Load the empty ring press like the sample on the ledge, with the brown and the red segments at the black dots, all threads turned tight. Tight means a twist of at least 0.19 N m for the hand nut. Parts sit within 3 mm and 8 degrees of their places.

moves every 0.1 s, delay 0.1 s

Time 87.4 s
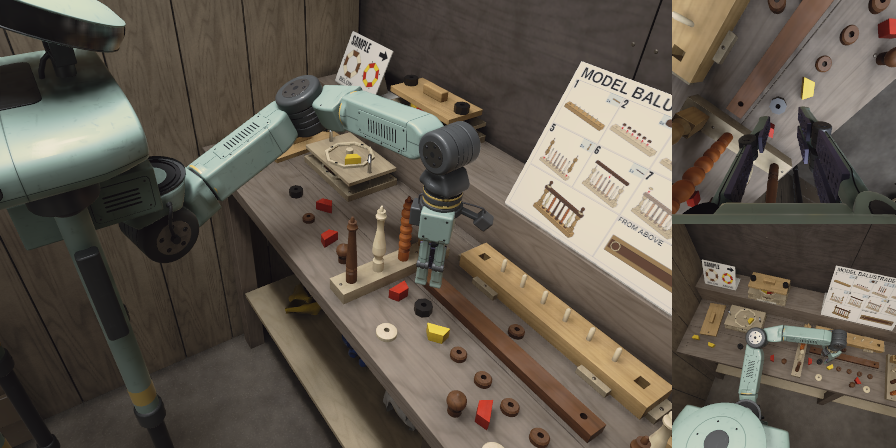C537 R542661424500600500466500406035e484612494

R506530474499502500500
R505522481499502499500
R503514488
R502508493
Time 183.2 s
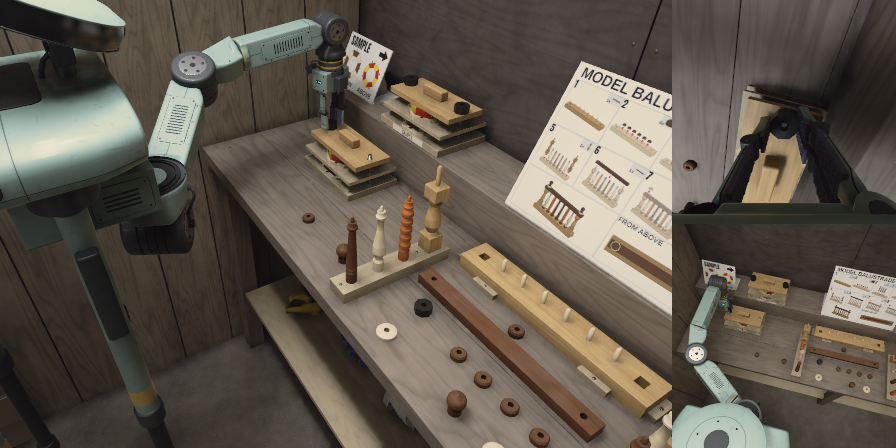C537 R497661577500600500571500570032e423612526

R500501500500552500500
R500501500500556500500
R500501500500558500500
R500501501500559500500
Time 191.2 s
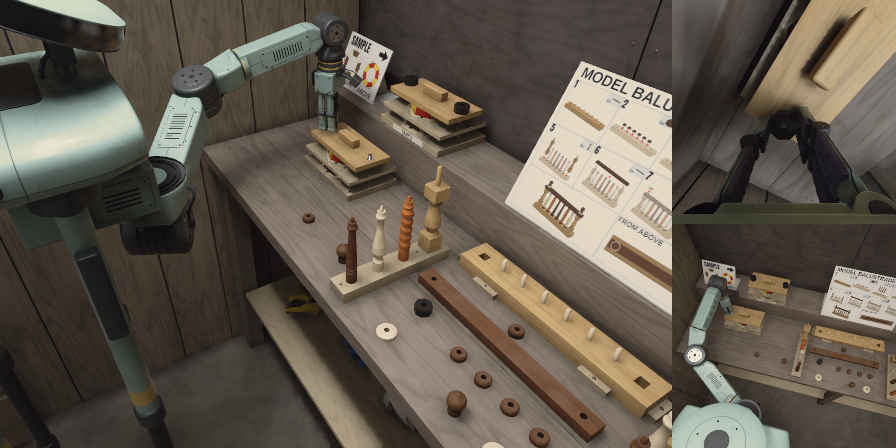C537 R497661577500600500447500415032e422620529

R500500500499558500500
R500500500500559500500
R500500500500558500500
R500500500499553500500
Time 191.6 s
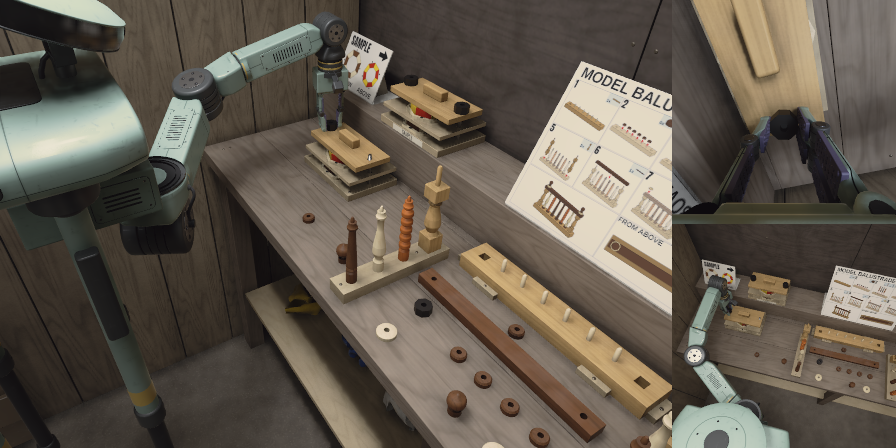C537 R497661577500600500401500485032e422622530

R500500500500542500500
R500500500500535500500
R500500500500533501500
R500500500500529500500
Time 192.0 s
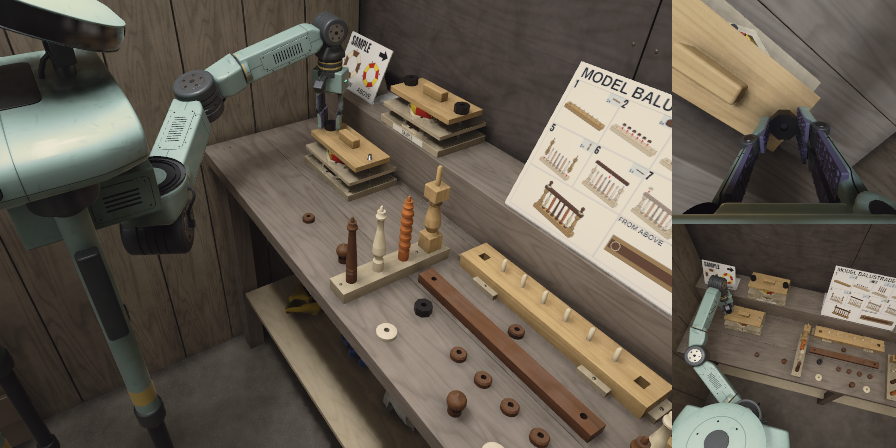C537 R497661577500600500410500543032e423623530

R500500500500524500500
R500500500500517501500
hold
R500500500500505500500
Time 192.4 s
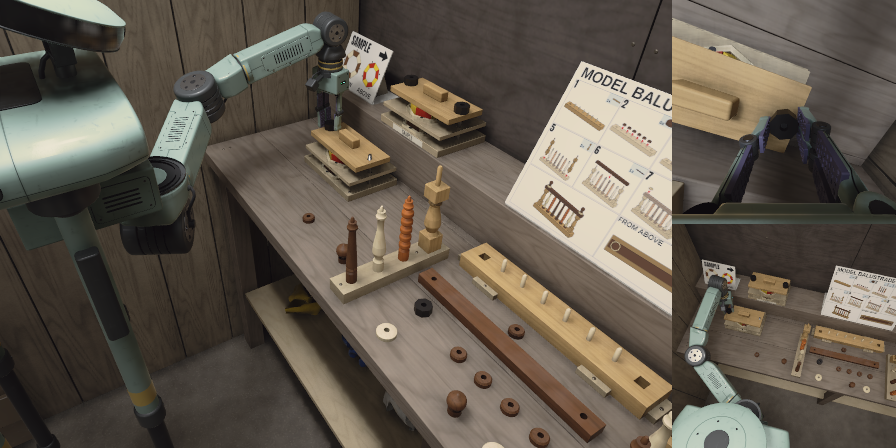C537 R497661577500600500424500565034e423624530

hold
hold
R500500499500501500512
hold
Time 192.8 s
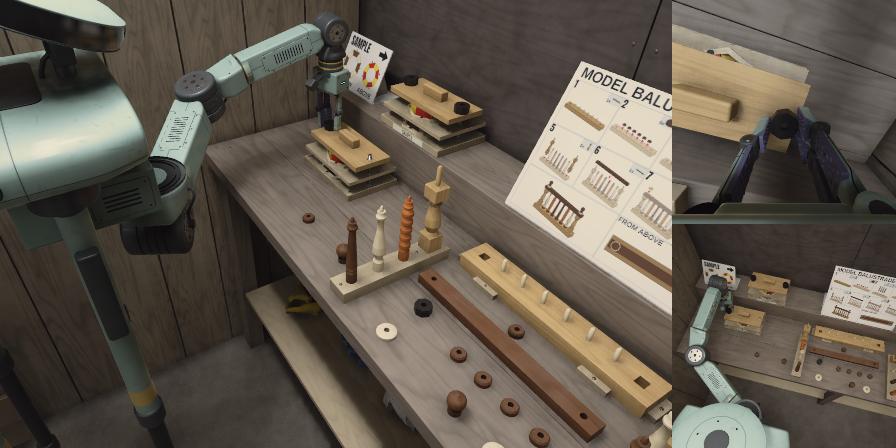C537 R497661577500600500427500568033e423624530

hold
R500500500
hold
hold
R500496500
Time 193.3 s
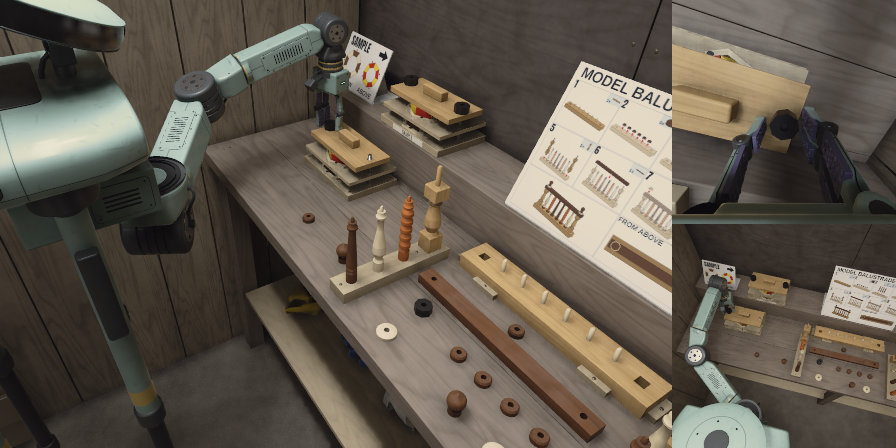C537 R497662577500600500428500569045e423624530

R500489500
R501482494500496500503
R504479485500491500500
R506480473500485500500
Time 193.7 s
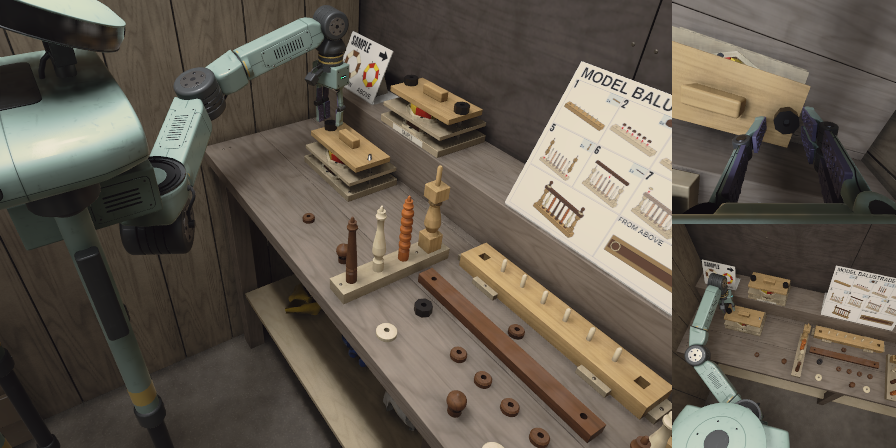C537 R497656575500600500425500566046e424622530

R509483461500478500500
R512486452500473500500
R514488446499470500500
R514490443499468500500
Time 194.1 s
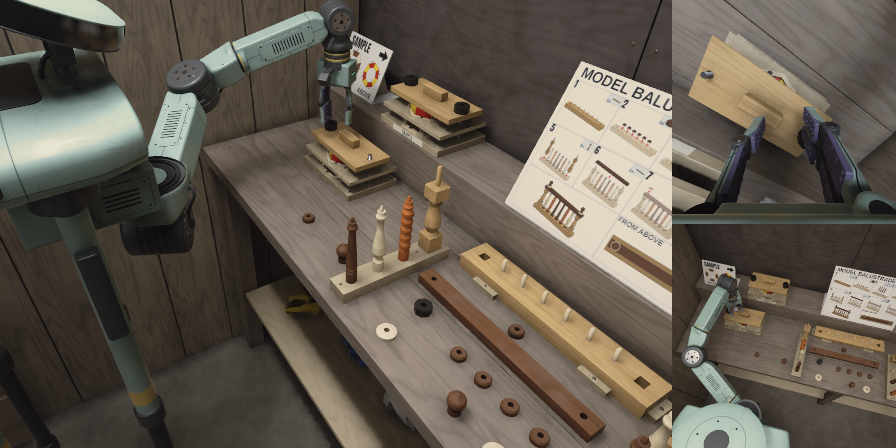C537 R501649558500600501407500538048e421617528

R514491442499468500500
R514492442499468500500
R514492442499468500500
R514491443499468500500
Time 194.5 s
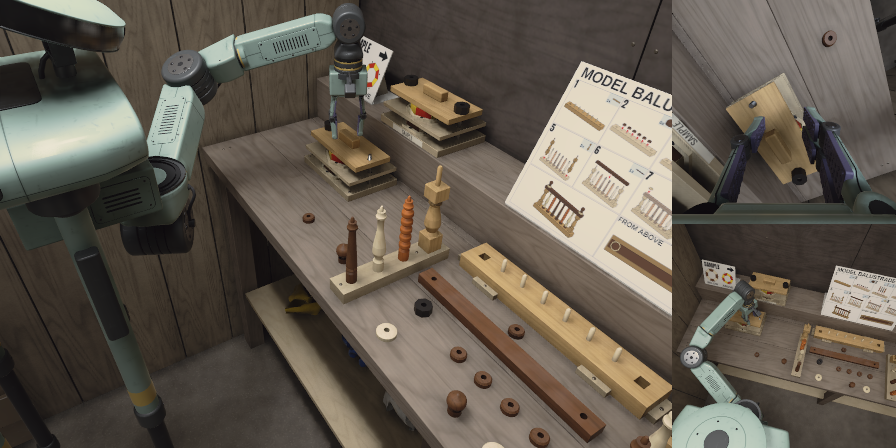C537 R507646533500600501400500491048e421611526

R514491442499468500500
R515491441499468500500e518490493
R515492441499468500500e523498496
R514492444499468500500e525498495
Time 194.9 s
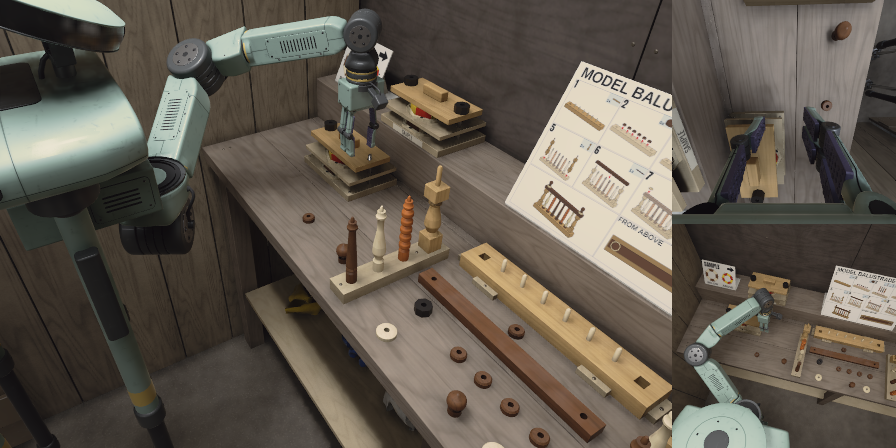C537 R514642509500600501415500447048e426604522

R514491443499468500500e529499494
R514491441499468500500e532497491
R514492442500468500500e533496489
R514492442500468500500e536497487
